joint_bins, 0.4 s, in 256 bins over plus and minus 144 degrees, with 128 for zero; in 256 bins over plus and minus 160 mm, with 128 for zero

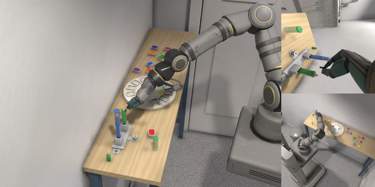R joints 56 45 83 115 -40 11 -63, 527 183 144, 67 5 -74, 1 100 7, 0, tips 13 31 104, 13 49 105, 5 37 58. Torso joints 519. Base. Camera 165 925 837, 31 -72 -61, -92 -39 -1

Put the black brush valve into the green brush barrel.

126 131 127 125 128 130 125 2 128 128 128 128 128 128 128 128 128 128 128 128 128
